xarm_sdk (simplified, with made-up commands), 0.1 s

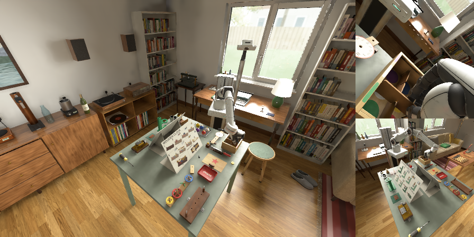R 591 261 82, -2 20 -98, -96 26 8, 0, tips 21 57 176, 33 75 178, 9 75 177, -14 61 79, -31 59 72. Base. Camera 1767 191 1064, -76 -34 -56, -40 92 -1
arm.set_servo_cartesian([591.3, 261.4, 81.8, 175.6, 10.8, -105.7])
arm.set_gripper_position(0)
arm.move_thumb(20.9, 56.6, 175.8)
arm.move_index(32.8, 75.0, 177.8)
arm.move_middle(9.0, 75.2, 177.5)
arm.move_ring(-14.0, 61.3, 79.4)
arm.move_little(-31.2, 59.2, 72.2)
base.move(0.0, 0.0, 0.0)

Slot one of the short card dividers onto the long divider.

arm.set_servo_cartesian([591.2, 261.6, 72.0, 175.6, 10.9, -105.7])
arm.move_thumb(23.1, 78.8, 166.9)
arm.move_index(30.5, 64.1, 173.6)
arm.move_middle(8.0, 63.7, 171.7)
arm.move_ring(-14.2, 61.7, 79.0)
arm.move_little(-30.7, 59.2, 72.3)
base.move(-0.1, 0.0, 0.0)
